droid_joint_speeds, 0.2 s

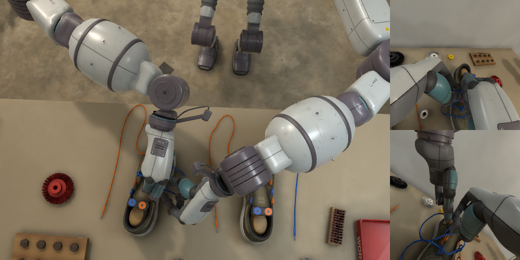R joints 138 41 -97 108 -149 75 -102, 902 -124 134, 48 -16 -87, 88 0 48, 0, tips 24 49 133, 28 65 136, 9 56 78. L joints 131 27 -84 77 97 -59 72, 905 -88 133, -28 -68 -68, -92 0 38, 3, tips 21 -41 153, 24 -75 155, 9 -55 93. Torso joints 241. Base. Camera 980 5 1023, -27 -6 -96, -16 99 -1

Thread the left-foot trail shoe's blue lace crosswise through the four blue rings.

[0.00, 0.00, 0.00, 0.00, 0.00, 0.00, 0.00, 1.00, 0.000, 0.000, 0.000, 0.000, 0.000, 0.000, 0.000, 0.000, 0.000, 0.00, 0.00, 0.00, 0.00, 0.00, 0.00, 0.00, 1.00, -0.002, -0.020, -0.002, 0.007, 0.024, 0.000, 0.000, 0.000, 0.000, 0.000, 0.000, 0.000, 0.00]
